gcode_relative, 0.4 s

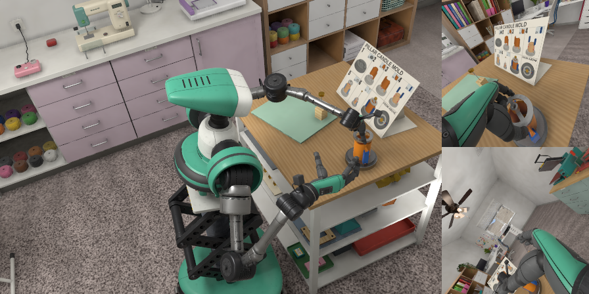R 351 -364 455, 53 85 8, 85 -53 -4, 96, tips 15 -12 123, 21 106 124, 4 106 125, -13 107 122, -28 104 102. L 660 -13 154, 30 -12 -95, -40 -92 -1, 49, tips 15 -7 124, 15 -98 126, 6 -45 63, -10 -43 56, -22 -42 51. Base. Camera -90 -1180 1369, 9 74 -67, 96 -24 -14

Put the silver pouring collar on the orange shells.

T2 G91 G1 X1.4 Y-3.7 Z-4.1 A0.0 B0.0 C-0.5 S34.3
